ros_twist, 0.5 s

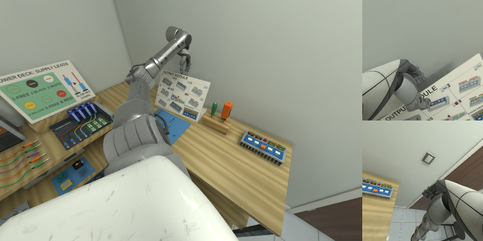R 560 -46 405, 0 0 -100, 100 0 0, 104, tips 9 -10 133, 25 112 135, 7 113 135, -11 113 131. L 505 828 308, -9 -7 -99, -86 -50 12, 47, tips 13 -19 134, 26 -82 135, 7 -82 135, -11 -43 71. Base. Head 63 45. Camera 92 76 660, 32 63 -71, 89 -46 0

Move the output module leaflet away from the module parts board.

right_twist: {linear: {x: 0.000, y: 0.000, z: 0.000}, angular: {x: 0.00, y: 0.00, z: 0.00}}
right_gripper: {position: 0.104}
right_thumb: {thumb_x: 0.000, thumb_y: 0.000, thumb_z: 0.000}
right_index: {index_x: 0.000, index_y: 0.000, index_z: 0.000}
right_middle: {middle_x: 0.000, middle_y: 0.000, middle_z: 0.000}
right_ring: {ring_x: 0.000, ring_y: 0.000, ring_z: 0.000}
left_twist: {linear: {x: 0.011, y: 0.014, z: -0.029}, angular: {x: 0.00, y: 0.00, z: 0.00}}
left_gripper: {position: 0.047}
left_thumb: {thumb_x: 0.000, thumb_y: 0.000, thumb_z: 0.000}
left_index: {index_x: 0.000, index_y: 0.000, index_z: 0.000}
left_middle: {middle_x: 0.000, middle_y: 0.000, middle_z: 0.000}
left_ring: {ring_x: 0.000, ring_y: 0.000, ring_z: 0.000}
cmd_vel: {linear: {x: 0.000, y: 0.000}, angular: {z: 0.000}}
head: {pan: 0.00, tilt: 0.00}
